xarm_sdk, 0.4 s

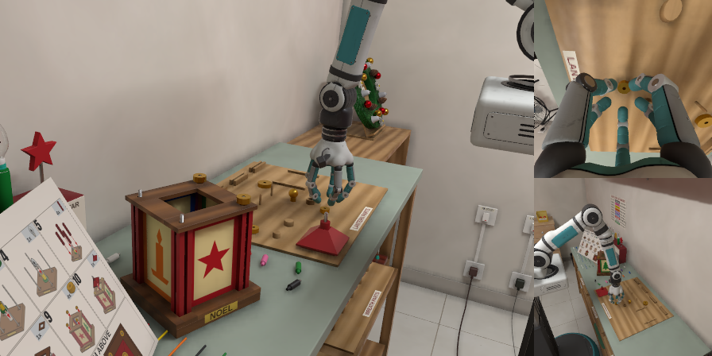R 472 -79 56, 0 0 -100, 62 -78 0, 40, tips 0 -28 147, 26 -9 147, 16 23 147, -17 23 147, -26 -9 147. Base. Camera 155 1086 526, 36 -87 -34, -91 -40 6
arm.set_servo_cartesian([472.2, -78.9, 56.4, 179.9, 0.0, 38.6])
arm.set_gripper_position(214)
arm.move_thumb(0.0, -27.7, 146.7)
arm.move_index(26.5, -8.6, 146.5)
arm.move_middle(16.3, 22.5, 146.5)
arm.move_ring(-16.6, 22.7, 146.5)
arm.move_little(-26.5, -8.7, 146.7)
base.move(0.0, 0.0, 0.0)

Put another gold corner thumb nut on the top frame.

arm.set_servo_cartesian([473.1, -78.8, 35.6, 179.9, 0.0, 38.5])
arm.set_gripper_position(213)
arm.move_thumb(0.0, -27.8, 146.7)
arm.move_index(26.6, -8.6, 146.5)
arm.move_middle(16.3, 22.5, 146.4)
arm.move_ring(-16.8, 22.7, 146.5)
arm.move_little(-26.4, -9.2, 147.1)
base.move(0.0, -0.2, 0.0)
